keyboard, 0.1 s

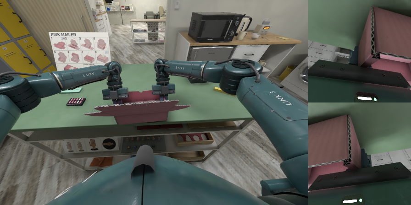R 52 401 361, 7 84 -53, 99 0 13, 10. L -175 400 327, 6 85 -52, 99 0 11, 9. Base. Head -4 45. Camera 1286, 0 71 71, 100 0 0

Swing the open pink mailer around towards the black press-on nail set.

R> r4 i1 x2 L> x9
